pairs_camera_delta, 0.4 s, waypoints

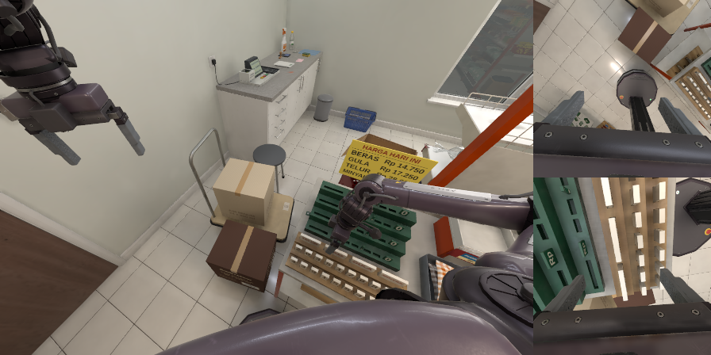R 256 231 680, -6 68 73, -51 61 -61, 110. L -321 -49 356, 0 67 74, 97 -18 16, 110. Base. Head -14 48. Camera 828, 0 -67 -74

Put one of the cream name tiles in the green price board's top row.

R: position x=+30 y=+7 z=-7 rotation rx=+1.1 ry=+0.0 rz=-4.8 | L: position x=+0 y=+0 z=+0 rotation rx=+0.1 ry=+0.0 rz=+0.0 | base forward=+0 left=+0 turn_left=+0.0 | head pan=+0.6 tilt=-0.4
